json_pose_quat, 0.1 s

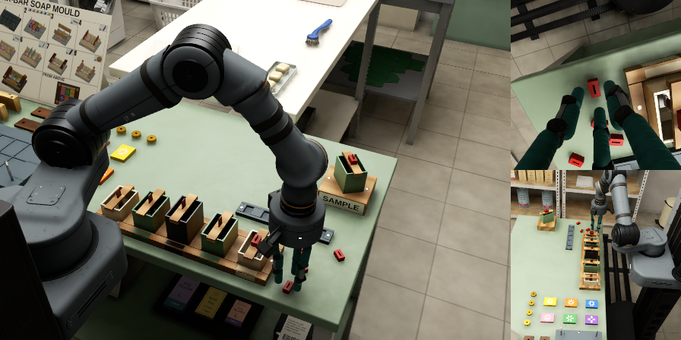R 314 -337 31, 0 0 -100, -46 89 -1, 32. Base. Camera -326 -527 847, 71 31 -63, 42 -91 3
{"arm": {"position": [0.314, -0.337, 0.031], "rotation": [0.002, -0.237, 0.971, -0.002], "gripper": 0.032}, "base": [0.000, 0.000, 0.000]}

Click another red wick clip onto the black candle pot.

{"arm": {"position": [0.315, -0.338, 0.019], "rotation": [0.002, -0.234, 0.972, -0.003]}}
